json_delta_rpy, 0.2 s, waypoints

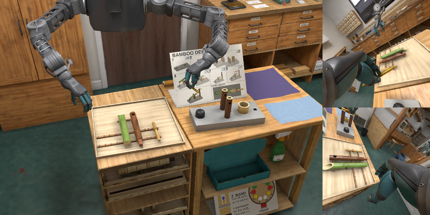R 701 -93 940, 1 -1 -100, 50 86 -1, 68, tips 15 5 125, 21 88 126, 3 89 125, -12 89 121. L 569 406 961, 11 -16 -98, -54 82 -19, 5, tips 14 -37 124, 24 -56 126, 6 -57 126, -10 -42 56. Base. Camera 1895 296 1786, -81 -2 -58, -2 100 -2

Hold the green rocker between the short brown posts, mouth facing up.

{"right": {"position": {"x": 0.0, "y": -0.8, "z": 0.0}, "rotation": {"roll": 0.0, "pitch": -0.1, "yaw": 0.0}, "thumb": {"thumb_x": 0.0, "thumb_y": 0.3, "thumb_z": 0.0}, "index": {"index_x": 0.0, "index_y": 0.8, "index_z": 0.0}, "middle": {"middle_x": 0.0, "middle_y": 0.4, "middle_z": 0.0}, "ring": {"ring_x": 0.1, "ring_y": -0.5, "ring_z": -0.1}}, "left": {"position": {"x": -0.1, "y": -0.5, "z": -0.1}, "rotation": {"roll": 0.0, "pitch": 0.1, "yaw": 0.0}, "grip": 0.00, "thumb": {"thumb_x": 2.1, "thumb_y": -15.1, "thumb_z": -5.1}, "index": {"index_x": -1.2, "index_y": 7.4, "index_z": -2.9}, "middle": {"middle_x": -0.6, "middle_y": 6.7, "middle_z": -3.0}, "ring": {"ring_x": 0.0, "ring_y": 0.4, "ring_z": 0.7}}, "base": {"forward": 0.9, "left": -2.5, "turn_left": 6.7}}
